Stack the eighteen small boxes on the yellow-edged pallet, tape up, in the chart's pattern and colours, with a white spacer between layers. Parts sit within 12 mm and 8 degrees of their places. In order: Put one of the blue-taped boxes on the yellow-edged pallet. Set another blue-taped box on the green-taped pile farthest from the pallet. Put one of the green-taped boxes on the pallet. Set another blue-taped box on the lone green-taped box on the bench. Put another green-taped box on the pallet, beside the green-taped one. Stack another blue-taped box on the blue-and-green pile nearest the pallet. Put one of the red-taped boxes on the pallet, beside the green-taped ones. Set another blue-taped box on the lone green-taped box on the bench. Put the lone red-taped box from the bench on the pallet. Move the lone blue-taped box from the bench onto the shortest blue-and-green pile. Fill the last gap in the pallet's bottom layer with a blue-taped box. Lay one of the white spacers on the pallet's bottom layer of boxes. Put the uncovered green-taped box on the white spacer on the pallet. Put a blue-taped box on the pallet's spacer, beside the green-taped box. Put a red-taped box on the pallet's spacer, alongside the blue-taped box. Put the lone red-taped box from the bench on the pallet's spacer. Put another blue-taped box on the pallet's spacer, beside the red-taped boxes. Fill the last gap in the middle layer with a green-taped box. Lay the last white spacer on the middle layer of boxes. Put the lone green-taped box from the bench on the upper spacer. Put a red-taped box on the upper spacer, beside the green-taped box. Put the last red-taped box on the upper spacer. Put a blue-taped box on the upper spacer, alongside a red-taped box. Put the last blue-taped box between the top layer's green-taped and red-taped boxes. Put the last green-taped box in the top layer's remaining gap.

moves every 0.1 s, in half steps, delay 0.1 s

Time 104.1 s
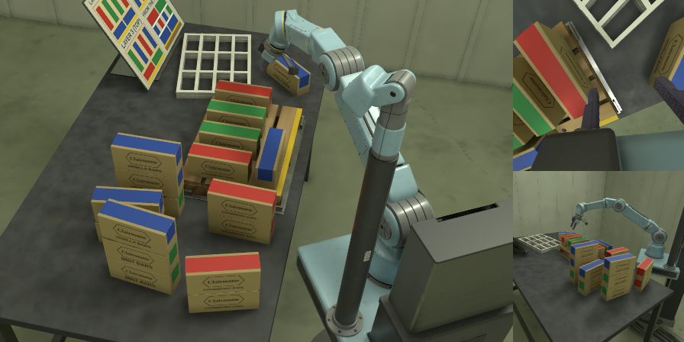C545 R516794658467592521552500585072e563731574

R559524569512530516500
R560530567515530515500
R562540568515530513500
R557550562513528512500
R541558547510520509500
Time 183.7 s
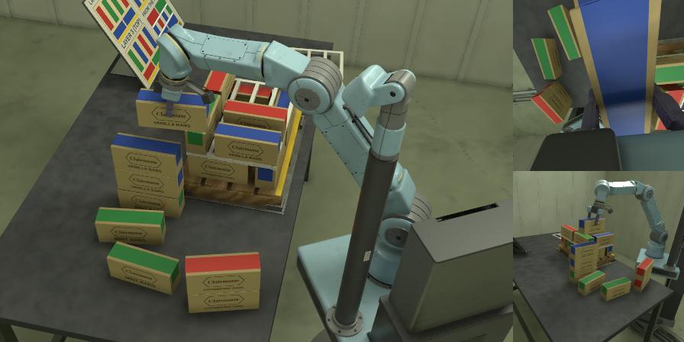C545 R459749551483598502511500599057e542699516

R572492581500504500500
R572496581500504500500
R577498580
R577504580502504501500
R576510582
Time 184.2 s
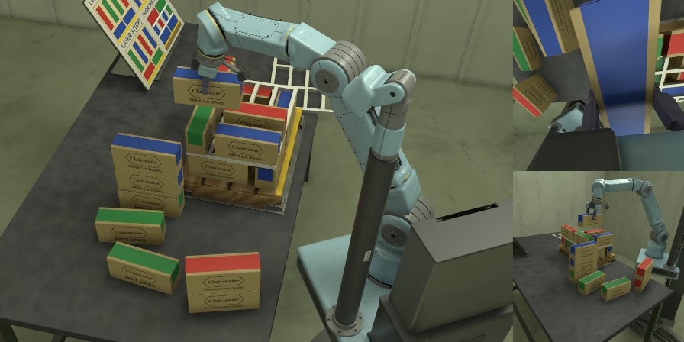C545 R477748571483598502514501599057e551695522

R575514580500504500500
R575518580501504498500
R574524577502504499500
R570532576502504501500
R568546574500504500500
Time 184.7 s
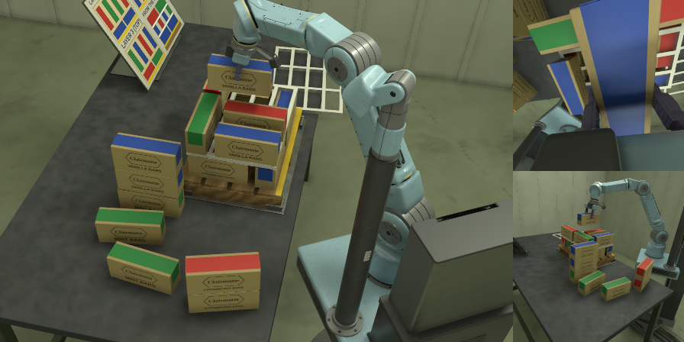C545 R497754593483598503518500598057e560694530

R560556565500504500500
R548576551
R536586535
R518584518
R507566506
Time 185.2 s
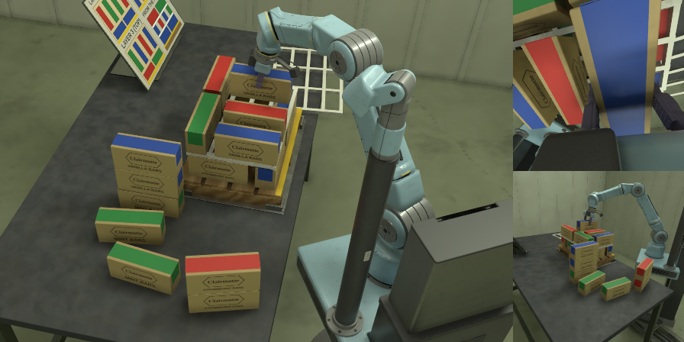C545 R511776608482598503520501598057e563699542

R501536498
R501510498
hold
hold
R504504499
R509508498
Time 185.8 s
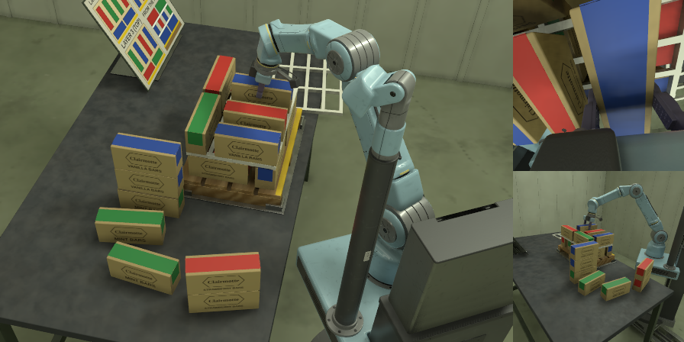C545 R511781607483598503520500598057e562700543

R507506498
hold
hold
hold
R502506501
R502514501
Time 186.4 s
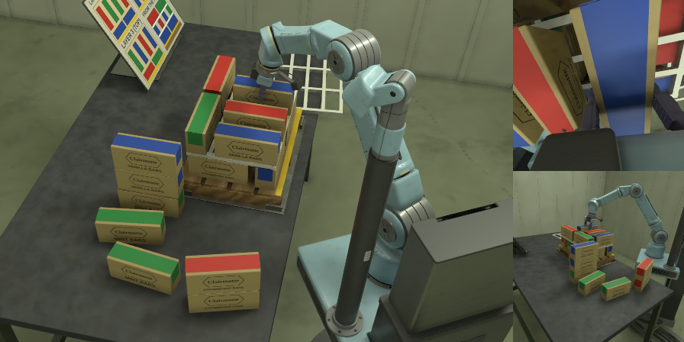C545 R512782607483598503520500598057e562700543

R500518500e489506501
R500514500
R500508500
hold
hold
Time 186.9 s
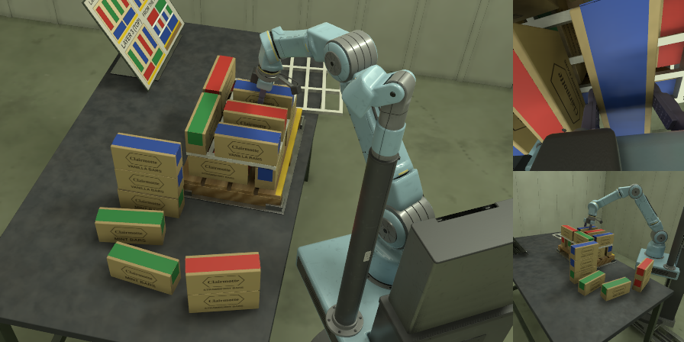C545 R512786607483598503520500598057e561701543

R500502500500500500515
hold
hold
hold
R500498500
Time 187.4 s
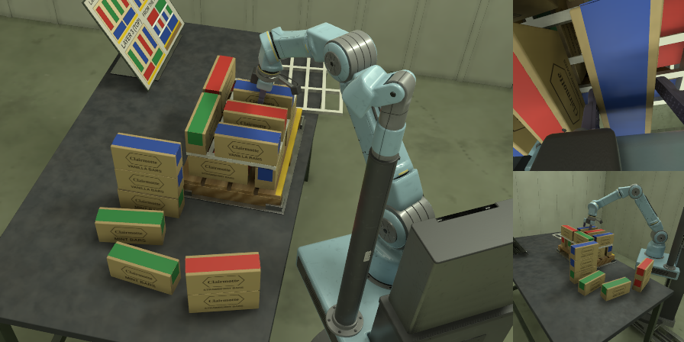C545 R512786607483598503520500598072e561701543

R499480496
R498456493
R492428485
R481412478
R465414461499498498500
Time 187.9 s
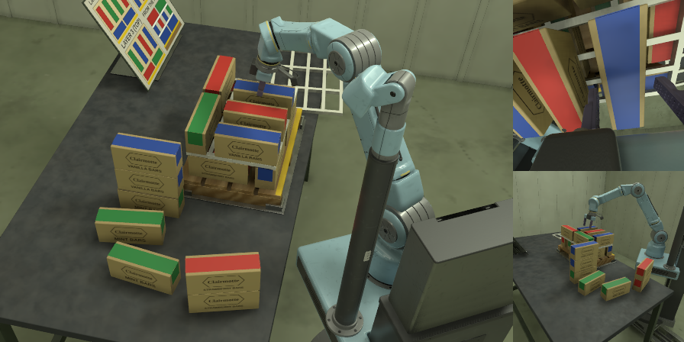C545 R510772604483598504520500598072e563697538

R451430444499498496500
R439446430499496496500
R437458424499496496500
R434470425499496496500
R431478420499496496500
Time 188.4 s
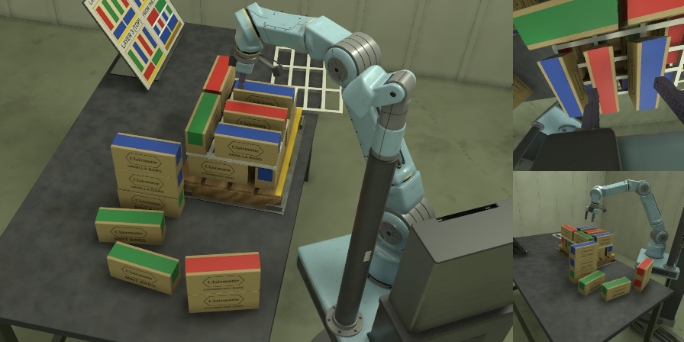C545 R496759588486599503517500598072e560694530

R429484419499496496500
R429490419499496496500
R431494420499496496500
R430498418499496496500
R430504418499496496500
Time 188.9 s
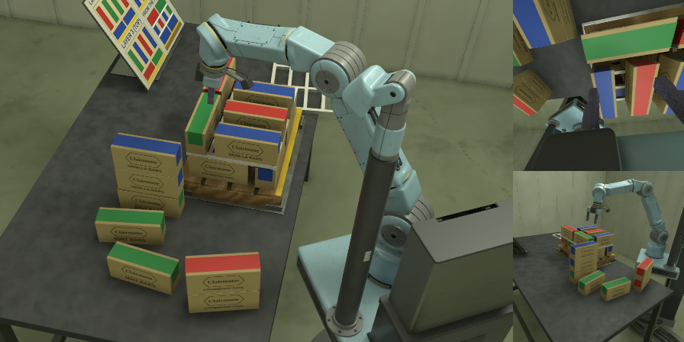C545 R475755563491600502513499599072e549696520

R428508417499496496500
R429512419499496496500
R431516420499496496500
R431522420499496498500e445532468
R433526421499496498500
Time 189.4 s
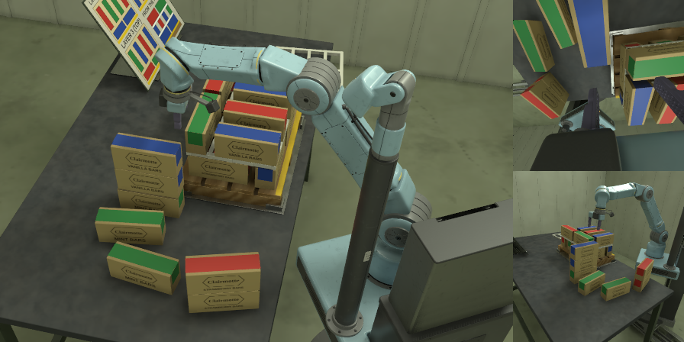C545 R458758543495600501510500599072e538701515

R431532420499496496500
R434538425499496496500
R436546426501496496500
R439556429501496498500
R447568437499496498500
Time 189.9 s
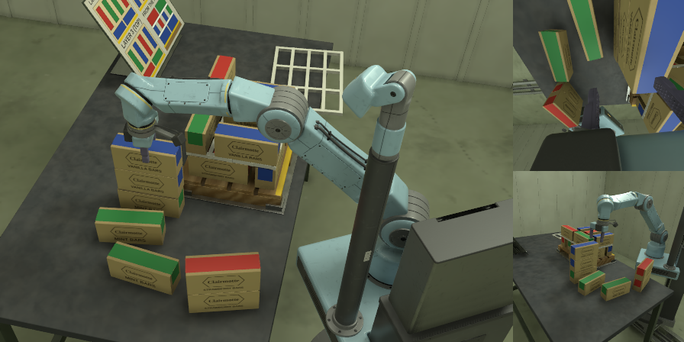C545 R440769522498600501506499600072e522714507

R456580450
R471594465501498498500
R485602481
R493606494
R498602499
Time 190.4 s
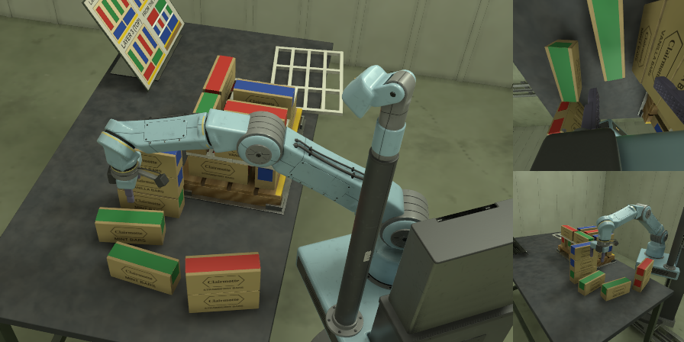C545 R431793512500600500505500600072e512728502

R502590501
R502568501
R502538501
hold
R500498500
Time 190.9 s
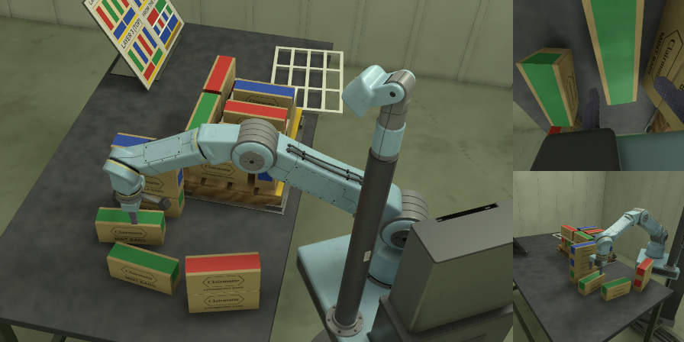C545 R431811512500600500505500600072e508734503

hold
hold
hold
R498518499
R498538499500502500500
R499550502
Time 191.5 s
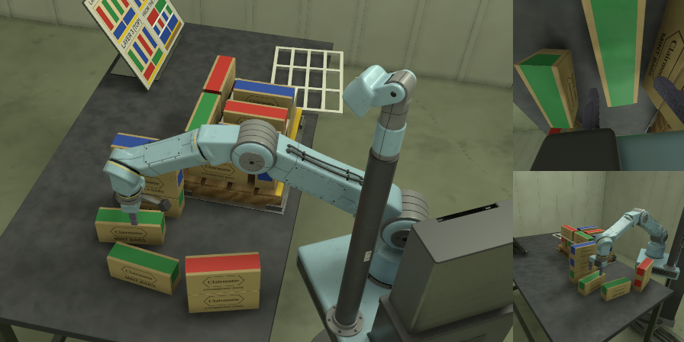C545 R431814512500600500505500600072e508735503

R501548502
R501540504
R500532506
R500518506
hold
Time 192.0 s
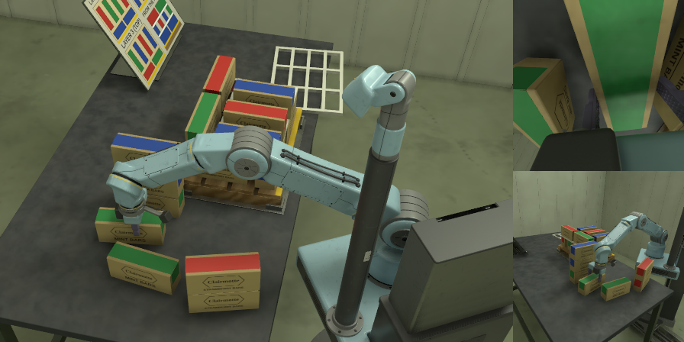C545 R431825513500600500505500600072e505740504

hold
hold
R500500500500500500460
R500500500500500500460
R500500500500500500460
R500500500500500500460
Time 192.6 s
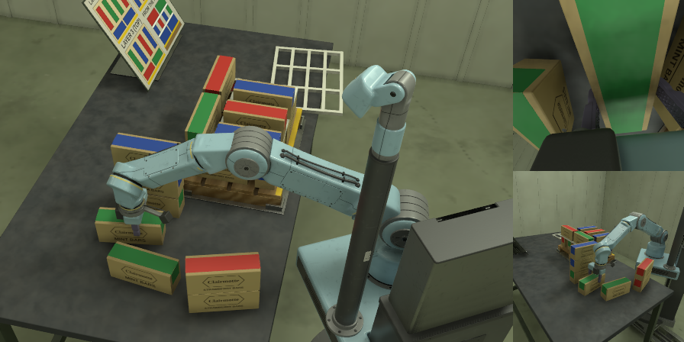C545 R431825513500600500506500600063e505741504

R500500500500500500490
R500500500500500500490
R500484500500500500490
R500456500
R498422499
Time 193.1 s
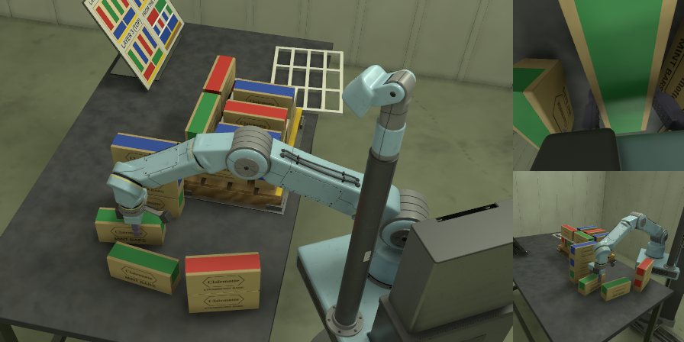C545 R431824513500600500506500600057e505740504

R498398499
R498392499
R500390500
R500390500
R498392499
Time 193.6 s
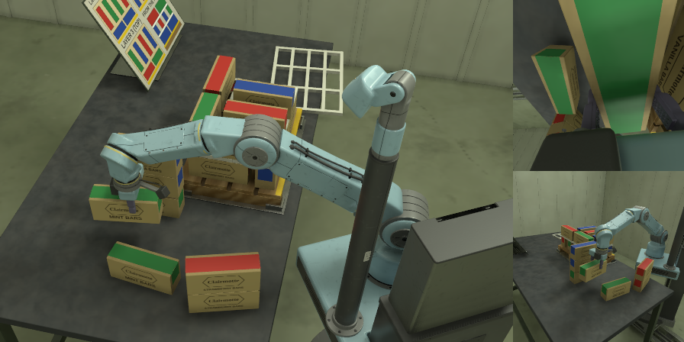C545 R431796513500600500506500600057e511729503

R500394500
R501392502
R512396516
R527408537500500500500
R542422556500502500500
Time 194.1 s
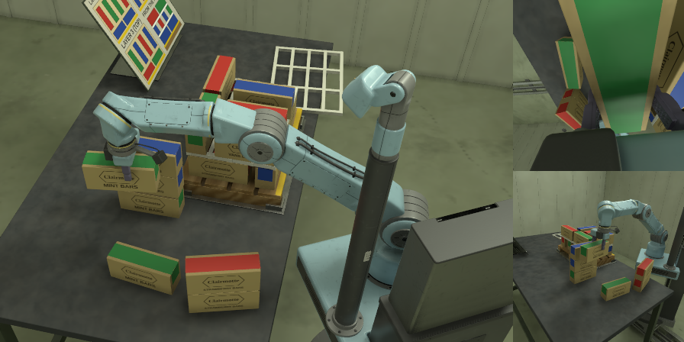C545 R432770514500600500506500600057e513726503

R553436569
R558450575500502500500
R562458582500504500500
R564468583
R564474581502504501500
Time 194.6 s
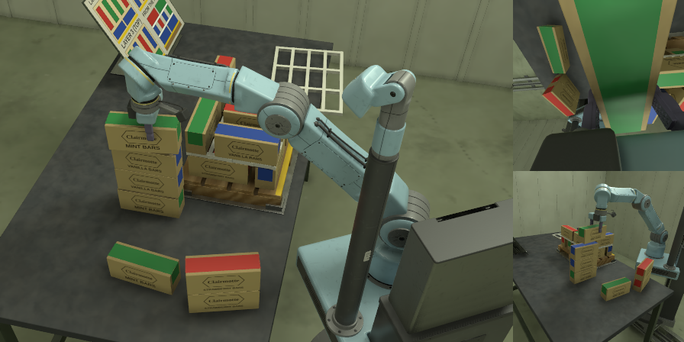C545 R447754533500600499508501600057e524713511

R564476581
R566480583502504501500
R565484585
R565486585500502500500
R564490583500504500500
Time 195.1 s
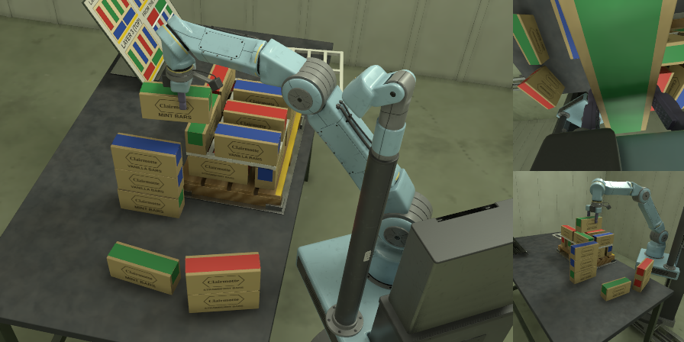C545 R465749556500600500511500599057e537704520

R567494586
R566496583502502501500
R566498583502504501500
R566502583
R565504585502504501500
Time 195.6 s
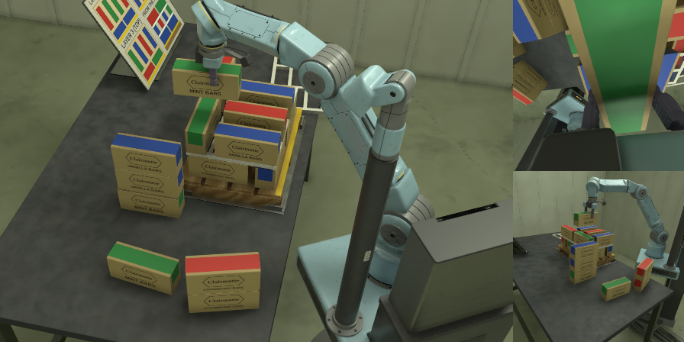C545 R484748581500600500514500599057e548701531

R565508585e519506535
R565510585500502500500e516510538
R566514583500504500500
R566518583502504501500
R564524581
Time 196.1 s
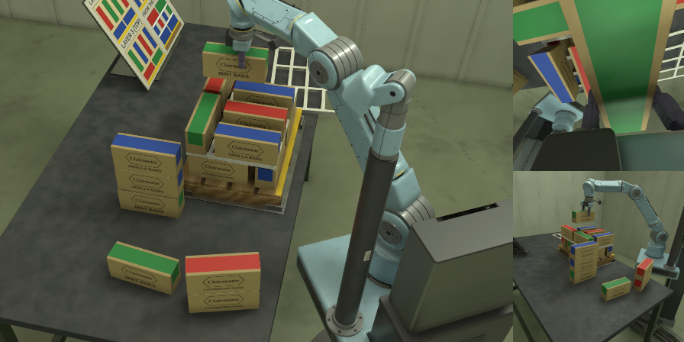C545 R502751605500600500517500599057e554704542

R562530582502502501500
R561538578502504501500
R558548575
R550562564500502500500
R537578546500502500500
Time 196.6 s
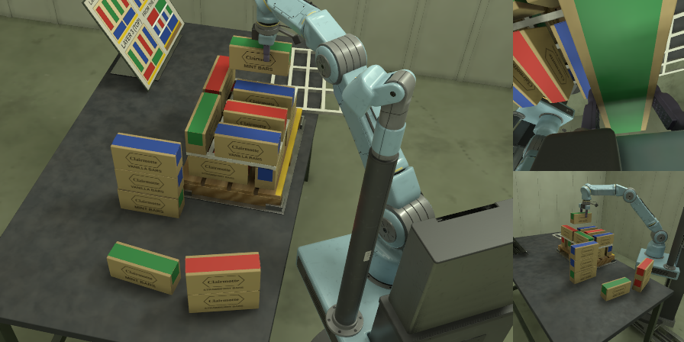C545 R518761624500600500519500598057e558710553

R523584529
R509572511
R502548501
R499520498
hold
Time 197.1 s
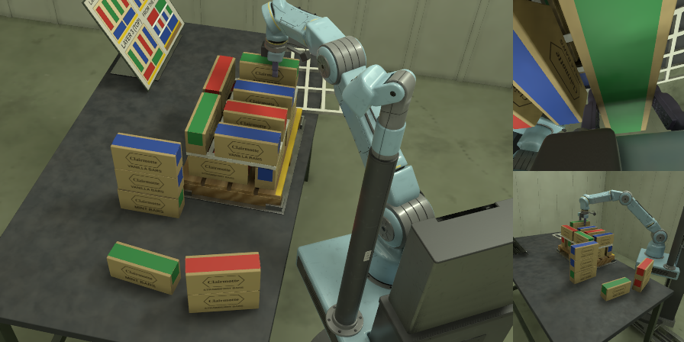C545 R523781631500600500520500598057e559715559

hold
hold
R500508500
R500520500
R500526500
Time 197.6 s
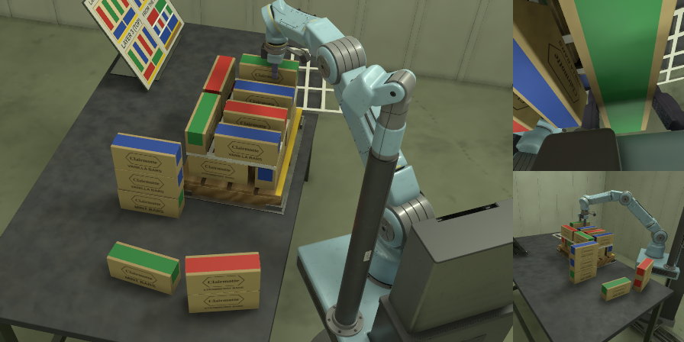C545 R523782631500600500520500598057e559715559

R500522500
R500512500
hold
hold
R500502500500500500515
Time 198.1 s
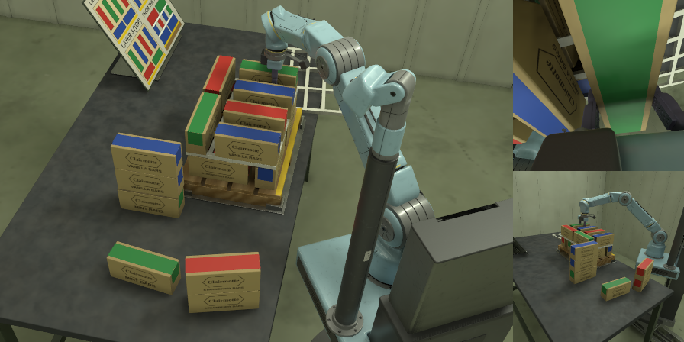C545 R523786631500600500520500598057e558716560

hold
hold
hold
R501498498
R499480496
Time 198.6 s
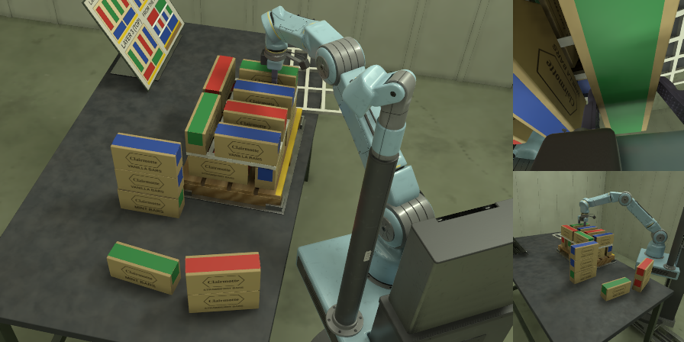C545 R523787631500600500520500598072e558716560

R499454496
R502426501499504502500
R507412510499510504500
R519430528502520507500
R527458543504530509500
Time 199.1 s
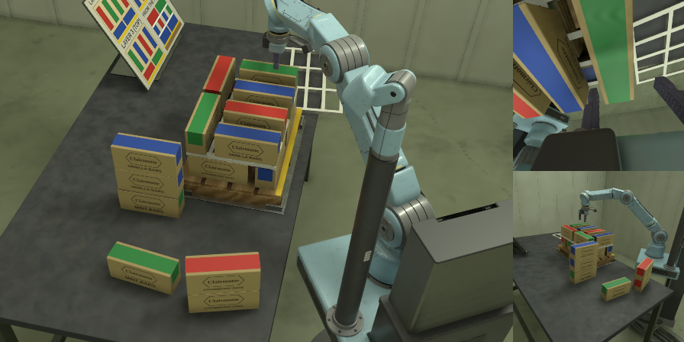C545 R525769633497600501528500596072e561713559

R533482551503534511500
R533494553505536512500
R535502554505536510500
R535506554507536510500
R535512554507536510500
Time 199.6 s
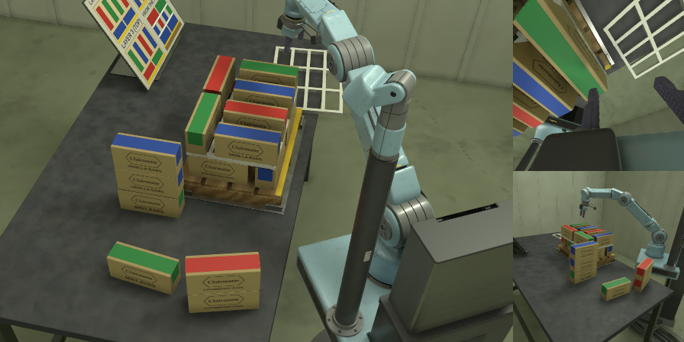C545 R533767646489599507555500583072e565718565

R537514554510536509500
R535520554510534509500
R537520554510536509500
R537524554510536507500
R535528554510534507500
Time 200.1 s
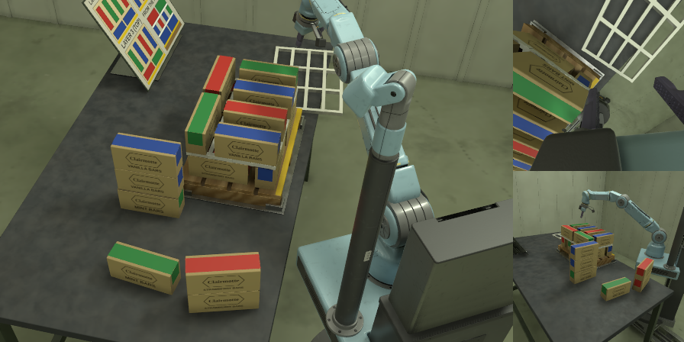C545 R544772662485597521582500557072e570724572

R535532552511534505500
R537534554511536505500
R537542554513536506500
R538546555513534504500
R537552554512536501500
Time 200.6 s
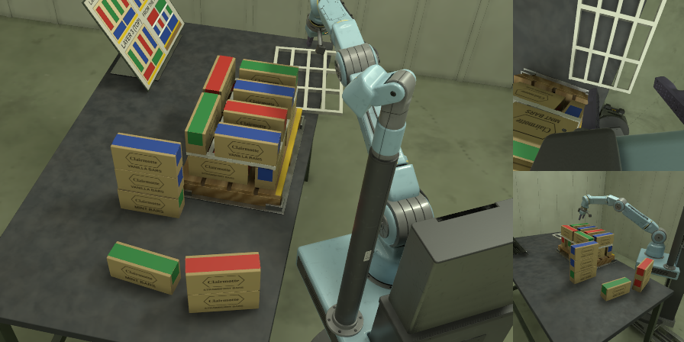C545 R553781676489593534595500530072e572731577

R537562552512536501500
R538574550514534502500
R534584547512532501500
R528594541511526499500
R522600531509520498500
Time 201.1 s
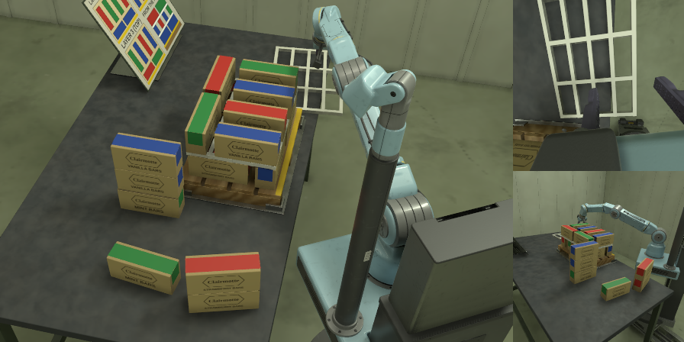C545 R563801689500589545600500498072e573747585

R513588518504512499500
R508568509502506501500
R503536503
R500512500
hold
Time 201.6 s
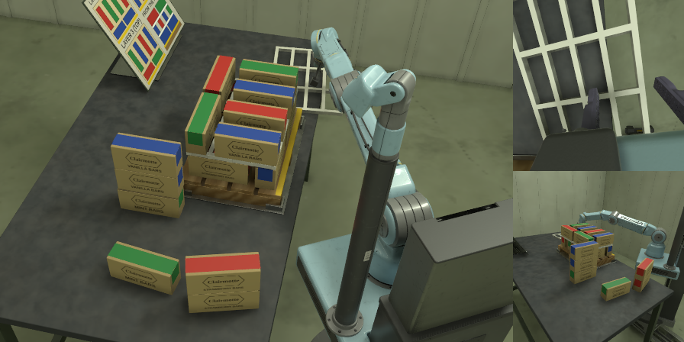C545 R566819693504588548600500490072e573761588

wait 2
R500510500500500500465
R500522500
R500528500500502500500
R500526500
R500526500
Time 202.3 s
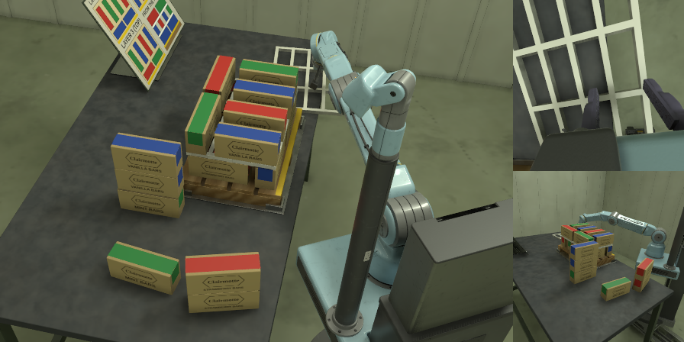C545 R566823693505588548599500489052e573763589

R501526498
R501526498
R500526500500502500500
R502526501
R504524499
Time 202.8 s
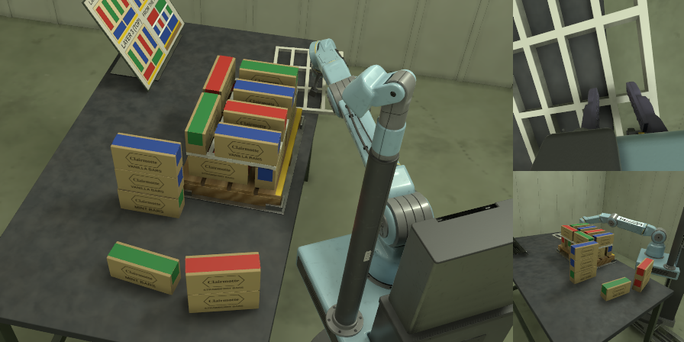C545 R566830693505588548599500489037e572767589

R509522498
R511522499
R508512500
hold
hold
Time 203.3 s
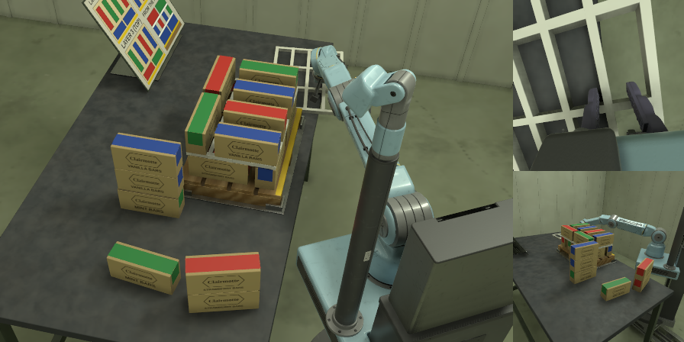C545 R568835693505588548599500488037e573769590

R498500499500500500463
hold
hold
hold
hold
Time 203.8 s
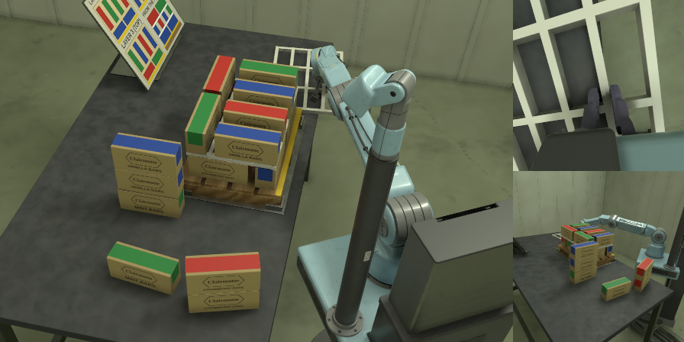C545 R568835693505587548599500488012e573769590

hold
R500494500
R500470500
R500440500
R500412500
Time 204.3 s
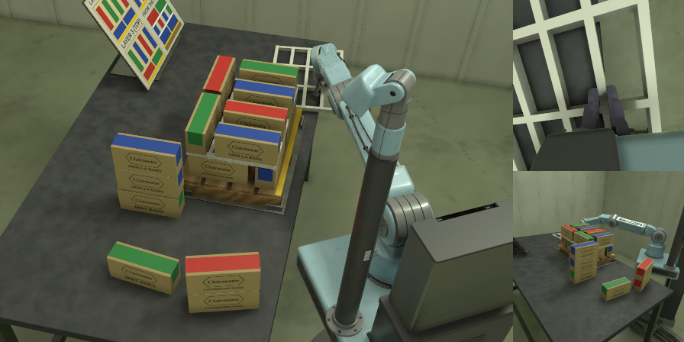C545 R568831693506588548599500488012e573768589

R500398500
R500390500
R500390500
R499392498
R493394494
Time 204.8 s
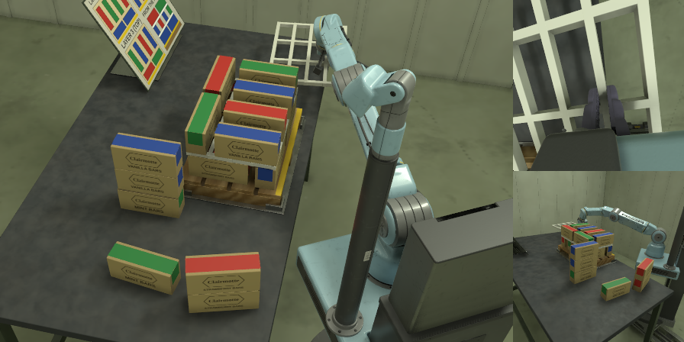C545 R568804692506588548599500489012e574754587

R489394487
R488394478
R482398468
R477400462502502501500
R473404455e471430456
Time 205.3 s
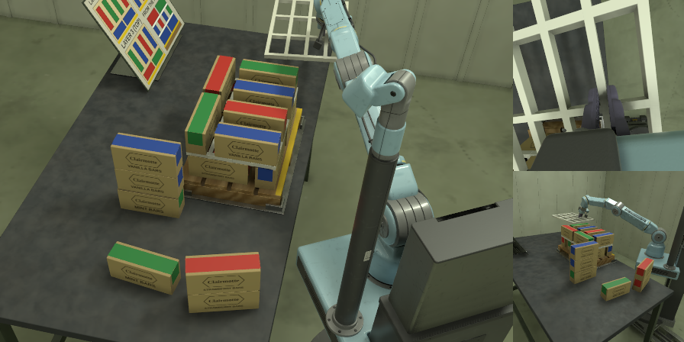C545 R563773685506588548599500488012e572737580

R471412448
R467420441499502502500
R467422434
R462430429502502501500
R459438426502502501500
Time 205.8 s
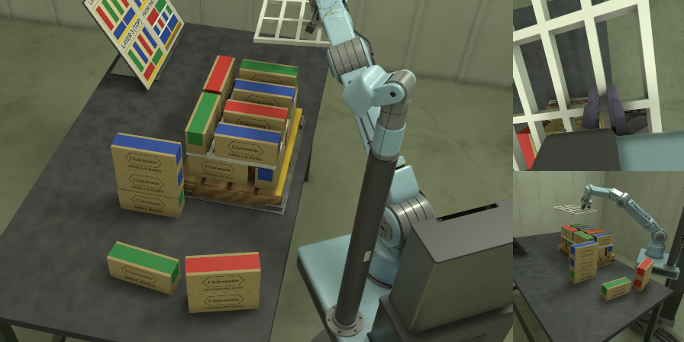C545 R555753670507588548599500487012e566721568

R456444421
R453450418499502502500
R452456413
R451464411500502500500
R451472409500504500500
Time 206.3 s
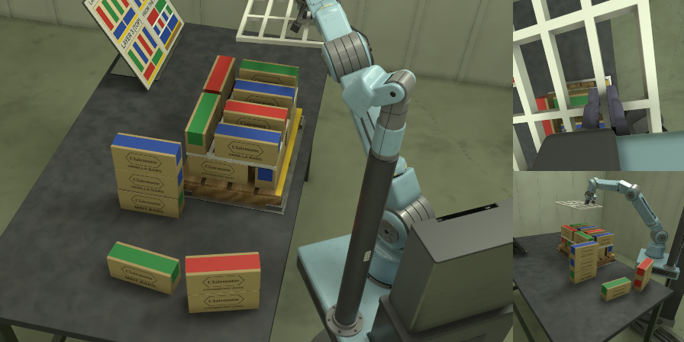C545 R543740648507588548599500485012e559704547

R447480408
R449488410
R447496408502502501500
R446508405
R449518410499502502500
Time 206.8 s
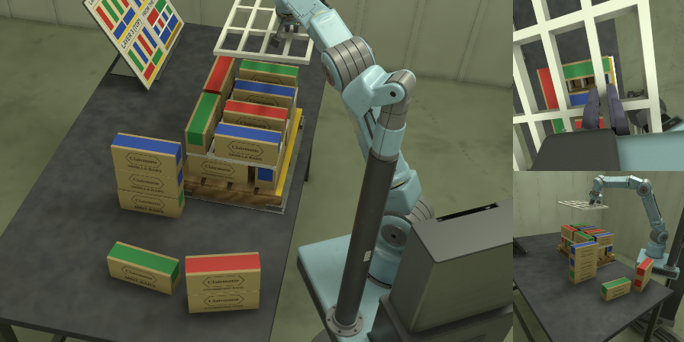C545 R529737622509587548598500482012e557693525

R452530413
R451540415500502500500
R456554423
R463568433
R472580446
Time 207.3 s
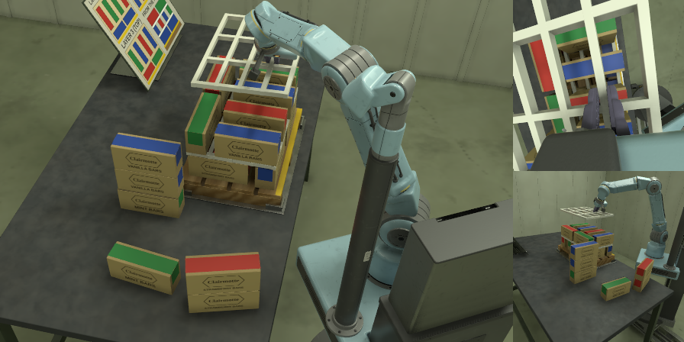C545 R516750598510587548598500481012e556689508

R479590459500502500500e469510479
R488580478
R493564490
R499534496
hold
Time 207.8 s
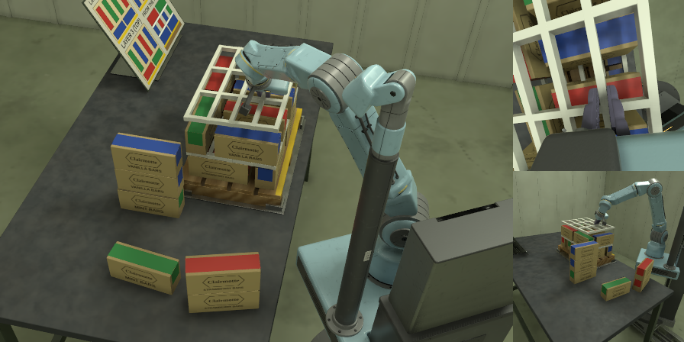C545 R512770592511588547598499480012e549692506

hold
R500496500501500502500
hold
R500498500
R498502501
